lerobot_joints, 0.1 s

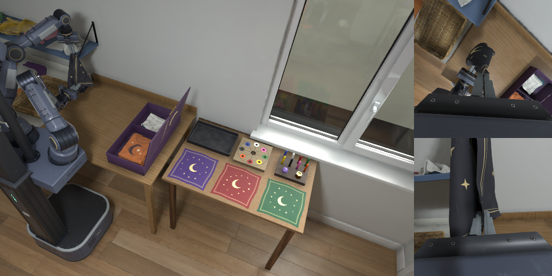R joints -69 73 -27 106 54 -64 -7, 524 115 267, 100 8 -4, 8 -100 0, 4. L joints -30 40 -9 40 -19 104 52, 550 103 512, 8 7 -99, 56 -83 -1, 2. Torso joints 571. Base. Camera -639 -1207 1564, 64 21 -74, 39 -92 7
{"right_j1.pos": -69.4, "right_j2.pos": 73.2, "right_j3.pos": -27.2, "right_j4.pos": 106.1, "right_j5.pos": 54.5, "right_j6.pos": -63.5, "right_j7.pos": -7.5, "right_grip.pos": 4, "left_j1.pos": -30.0, "left_j2.pos": 40.3, "left_j3.pos": -8.7, "left_j4.pos": 40.0, "left_j5.pos": -18.9, "left_j6.pos": 104.3, "left_j7.pos": 52.2, "left_grip.pos": 2, "t1.pos": 570.7, "forward.pos": 0.0, "left.pos": 0.0, "turn_left.pos": 0.0}

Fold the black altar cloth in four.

{"right_j1.pos": -69.4, "right_j2.pos": 73.3, "right_j3.pos": -27.2, "right_j4.pos": 106.0, "right_j5.pos": 54.5, "right_j6.pos": -63.5, "right_j7.pos": -7.5, "right_grip.pos": 0, "left_j1.pos": -30.0, "left_j2.pos": 40.3, "left_j3.pos": -8.7, "left_j4.pos": 40.0, "left_j5.pos": -18.9, "left_j6.pos": 104.3, "left_j7.pos": 52.3, "left_grip.pos": 0, "t1.pos": 570.7, "forward.pos": -0.2, "left.pos": -0.1, "turn_left.pos": 0.0}
